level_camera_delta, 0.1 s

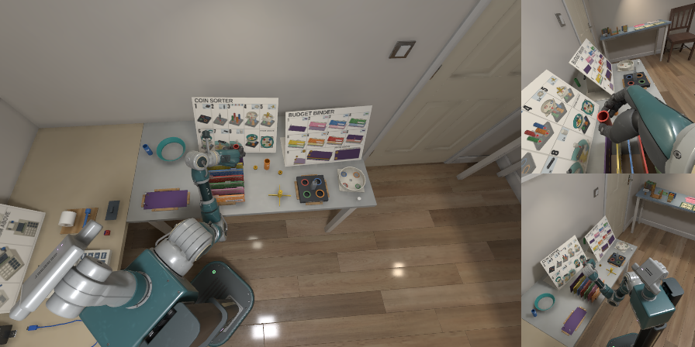R -99 928 598, 15 66 73, 98 1 -21, 18, tips 15 29 124, 24 63 126, 6 62 125, -10 42 56, -22 41 51. Base. Camera 1151, 1 89 45, 100 -1 0

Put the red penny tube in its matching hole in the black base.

R554504500500515500485t501513496i499494498m500495498r500499501l500500500
